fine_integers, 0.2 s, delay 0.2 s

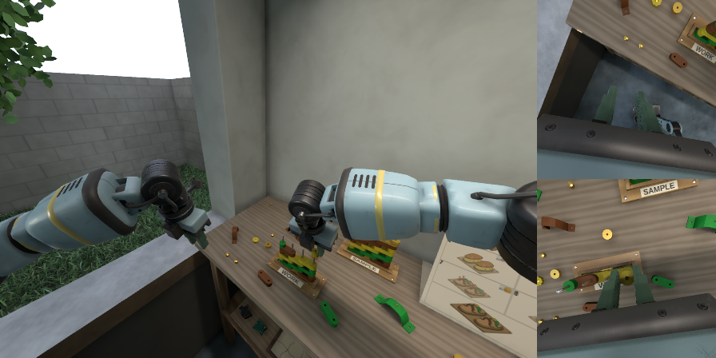R 591 -58 143, 28 -21 -94, -50 -86 4, 21. L 523 262 189, 24 -6 -97, -28 -96 -1, 29. Base. Camera 194 15 547, 89 15 -43, 16 -99 0
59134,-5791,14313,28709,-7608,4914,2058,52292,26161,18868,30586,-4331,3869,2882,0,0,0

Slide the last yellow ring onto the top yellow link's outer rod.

59268,-5559,13756,28517,-7529,5130,25,52290,26158,18868,30586,-4332,3868,2882,-1,2,0
